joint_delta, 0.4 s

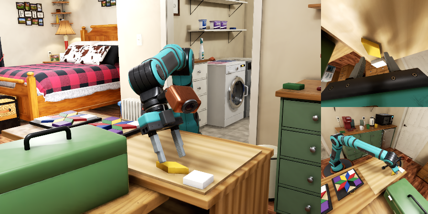R joints -36 29 65 24 67 -55, 792 625 938, 5 49 -87, -100 10 0, 54. Camera 1343 1218 1250, -64 -74 -22, -75 66 -2

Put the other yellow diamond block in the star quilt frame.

R501501515509490487500
